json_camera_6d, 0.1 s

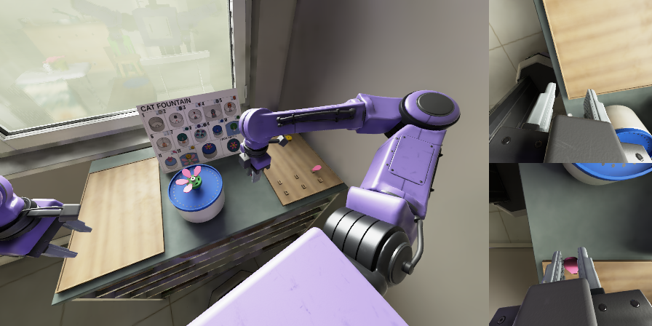R 30 42 560, -1 65 76, -53 -65 55, 23. L -401 185 386, 0 64 77, 2 -77 64, 44. Base. Head -32 50. Camera 612, 0 -64 -77
{"right": {"position": [0.030, 0.042, 0.560], "rotation": [-0.851, 0.393, -0.349, -0.526, -0.652, 0.547], "gripper": 0.023}, "left": {"position": [-0.401, 0.185, 0.386], "rotation": [-1.000, -0.017, 0.010, 0.020, -0.766, 0.642], "gripper": 0.044}, "base": [0.000, 0.000, 0.000], "head": [-0.567, 0.874]}

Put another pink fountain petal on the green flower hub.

{"right": {"position": [-0.044, 0.044, 0.533], "rotation": [-0.447, 0.676, -0.585, -0.894, -0.351, 0.278], "gripper": 0.000}, "left": {"position": [-0.401, 0.185, 0.386], "rotation": [-1.000, -0.016, 0.011, 0.020, -0.767, 0.641], "gripper": 0.044}, "base": [0.000, 0.000, 0.000], "head": [-0.566, 0.874]}
